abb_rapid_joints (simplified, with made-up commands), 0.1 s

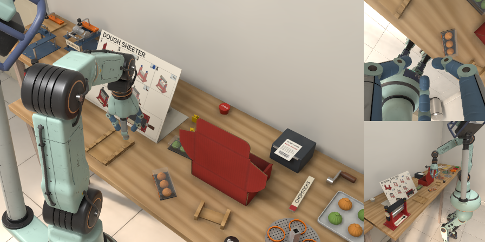R joints -24 -10 126 -3 57 103, 282 121 1097, 0 0 -100, 21 -98 0, 35, tips 0 -32 146, 20 11 147, -19 11 146. Torso joints 282. Base. Camera -364 -661 2076, 55 47 -69, 65 -76 0
MoveAbsJ [-23.6,-9.9,125.9,-3.3,57.1,102.9], v10, fine, tool0;
g_MoveTo 34.9;
Set_thumb [0.0,-31.8,146.4];
Set_index [20.0,10.9,146.8];
Set_middle [-18.6,11.1,146.4];
Set_torso [281.8];
Set_base [0.0,0.0,0.0];

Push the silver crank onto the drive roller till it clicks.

MoveAbsJ [-23.7,-10.0,126.0,-3.4,57.1,103.0], v200, fine, tool0;
Set_thumb [0.0,-31.9,145.6];
Set_index [19.8,10.9,146.8];
Set_middle [-18.4,10.9,146.3];
Set_base [-8.8,-35.5,-0.5];
